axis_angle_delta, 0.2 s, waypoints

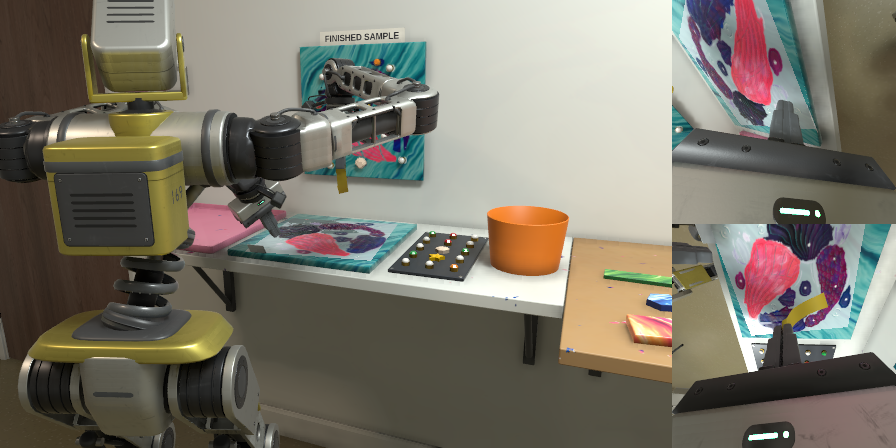R 440 -296 201, -9 0 -100, 99 -15 -9, 1. L 320 -153 72, 52 -23 -82, -47 72 -50, 0. Base. Camera -869 -394 416, 96 8 -27, 8 -100 -2

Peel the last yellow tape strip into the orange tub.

right position: -2.2 -10.5 1.3; rotation: -0.43 0.76 0.49 0.5; gripper: 0.0
left position: -1.6 2.4 0.7; rotation: -0.39 0.16 0.91 16.8
base: 0.0 0.0 0.0
